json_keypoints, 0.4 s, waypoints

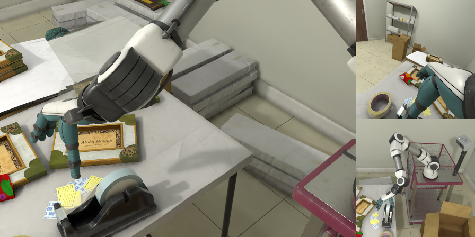R 700 -555 255, 32 -4 -95, 11 -99 9, 96, tips 15 -12 123, 21 106 124, 4 106 125, -12 107 121. Camera 861 -33 762, -50 -58 -64, -76 65 1
{"arm": {"points": [661.2, -549.5, 368.2, 692.9, -497.5, 249.7, 706.1, -612.3, 259.6], "thumb": [14.7, -12.0, 123.1], "index": [21.3, 105.7, 124.2], "middle": [4.0, 106.4, 125.3], "ring": [-12.3, 106.8, 121.4]}}

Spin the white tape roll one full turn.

{"done": true}
